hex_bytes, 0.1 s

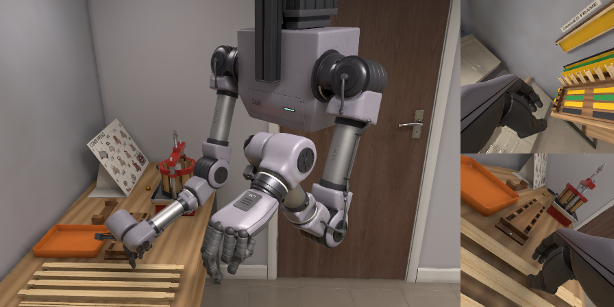R -335 773 1062, -1 100 0, 6 0 100, 31, tips 15 24 124, 22 70 126, 5 70 125, -11 40 66, -27 38 60. L -22 405 528, -18 95 -24, 72 29 62, 22, tips 15 -28 124, 22 -66 126, 5 -65 125, -11 -40 66, -27 -37 60. Base. Camera 815, -1 36 93, 100 3 0

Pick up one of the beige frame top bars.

8077F7852800800800ADF800800800800800800800800800800800800800800800800800800800800800C4E800800800800800800800800800800800800800800800800800800
